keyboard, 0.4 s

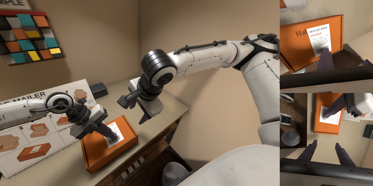R -13 326 266, -20 94 28, -53 -35 77, 70. L -120 425 215, 49 87 2, 74 -43 51, 0. Base. Camera 1341, 0 62 79, 100 0 0

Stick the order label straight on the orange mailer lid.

R> d38 r23 w41 k3 l2 L> d5 f11 s8
